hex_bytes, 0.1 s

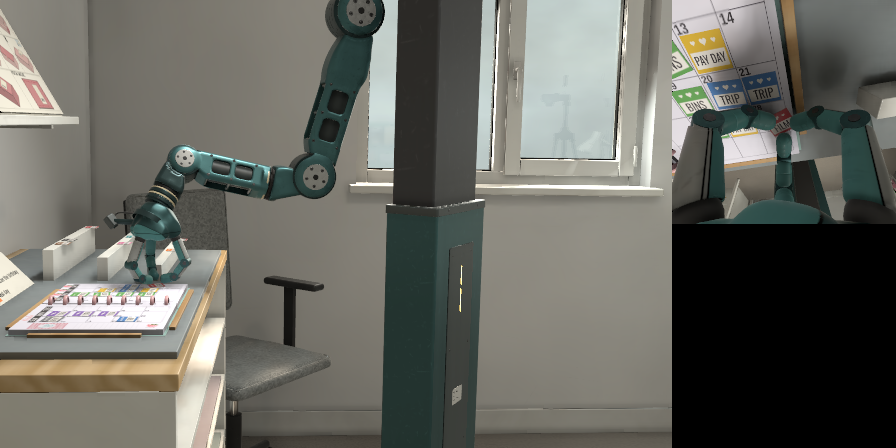R -350 319 1590, -1 100 3, 59 -2 81, 18, tips 0 -19 136, 14 8 136, -15 8 136. Base. Camera 1205, 0 12 99, 100 -2 0

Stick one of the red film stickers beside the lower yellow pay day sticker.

800800800800800800E50800800800800800800800800800800800800
